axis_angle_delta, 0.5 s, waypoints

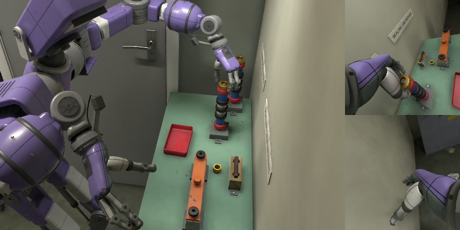R 397 -376 1258, 85 7 -52, -7 -97 -25, 96, tips 15 -12 123, 21 106 124, 4 106 125, -13 107 122. L 544 341 1030, 1 0 -100, -73 68 -1, 51, tips 15 -13 124, 24 -80 126, 6 -79 126, -10 -40 63. Base. Camera 519 -823 1852, -11 75 -65, 99 15 0

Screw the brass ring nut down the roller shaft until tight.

right position: 0.0 0.0 0.0
left position: 0.0 0.2 0.1; rotation: 0.00 0.02 1.00 40.1; gripper: 5.0; thumb: 0.0 0.0 0.0; index: -0.1 0.0 0.0; middle: 0.0 0.0 0.0; ring: 0.0 0.0 0.2
base: 0.0 0.0 0.0
